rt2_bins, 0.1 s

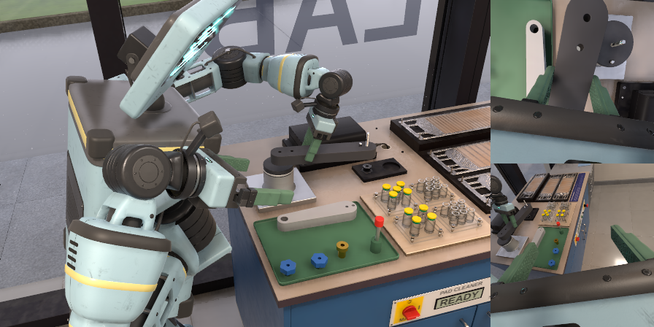R 136 -364 449, 90 10 -42, 13 -99 4, 110. L 480 62 183, -31 12 -94, 36 93 0, 52. Base. Camera -124 -922 860, 33 78 -52, 91 -42 -5

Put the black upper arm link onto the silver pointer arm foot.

0 128 128 128 128 128 128 0 129 131 128 128 128 139 158 128 128 128
